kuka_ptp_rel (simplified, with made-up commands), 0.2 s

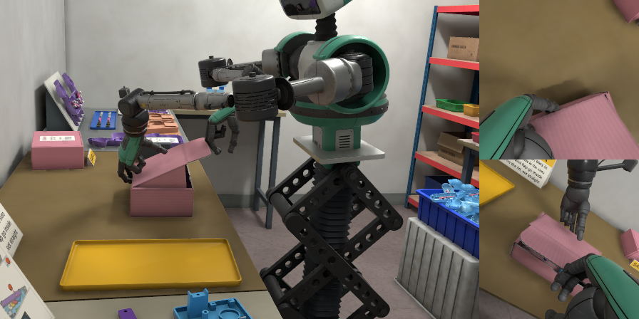R joints 85 24 -89 133 48 -100 107, 323 40 158, -10 9 -99, 100 -1 -10, 20, tips 15 27 124, 24 66 126, 6 59 124, -10 40 66, -21 39 60. L joints 86 29 -90 70 104 -68 52, 532 32 109, -61 -48 -63, -74 5 67, 96, tips 15 11 123, 24 -108 123, 8 -114 123, -10 -40 66, -21 -39 60. Torso joints 256. Base. Camera 546 1434 495, -18 -95 -25, -98 17 6

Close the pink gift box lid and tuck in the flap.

R: PTP_REL {A1 -0.77, A2 -1.03, A3 -5.98, A4 -0.08, A5 -9.92, A6 0.12, A7 2.70}
R: GRIP(25.0)
R: SET_middle({middle_x -0.3, middle_y 2.9, middle_z 0.7})
L: PTP_REL {A1 -0.21, A2 0.28, A3 0.16, A4 0.19, A5 0.22, A6 0.17, A7 0.13}
L: SET_middle({middle_x -0.1, middle_y 2.4, middle_z -0.2})
